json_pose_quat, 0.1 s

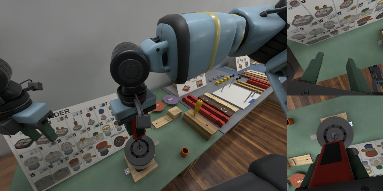R 366 -60 290, 2 -4 -100, -25 97 -5, 42. L 419 222 278, -1 0 -100, -32 -95 0, 44. Base. Head -16 36. Camera 165 -24 566, 77 -22 -59, -28 -96 0
{"right": {"position": [0.366, -0.060, 0.290], "rotation": [0.008, -0.126, 0.992, -0.022], "gripper": 0.042}, "left": {"position": [0.419, 0.222, 0.278], "rotation": [0.001, -0.986, 0.164, 0.004], "gripper": 0.044}, "base": [0.000, 0.000, 0.000], "head": [-0.280, 0.637]}

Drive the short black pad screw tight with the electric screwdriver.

{"right": {"position": [0.366, -0.058, 0.272], "rotation": [0.004, -0.127, 0.992, -0.008], "gripper": 0.028}, "left": {"position": [0.421, 0.222, 0.279]}}
